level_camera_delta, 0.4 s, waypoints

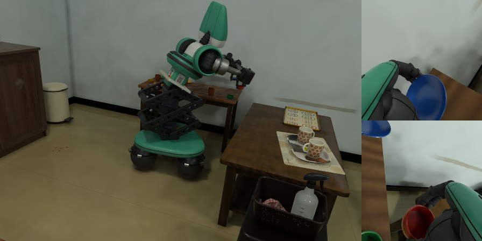R 545 570 2244, 0 100 0, 83 0 56, 51, tips 16 11 125, 24 77 125, 6 78 125, -10 42 58, -22 41 53. L 528 554 2449, 1 100 0, -72 1 -70, 80, tips 15 0 124, 23 -96 125, 6 -94 126, -10 -42 57, -22 -41 52. Base. Camera 1183, 3 38 93, 100 -8 0

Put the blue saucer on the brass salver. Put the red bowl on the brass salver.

R500500500500500500485t500508500i500497499m500497499r500500500l500500500 L500500500500500500485t501493501i499506501m500500500r500501500l500500500 B544492435
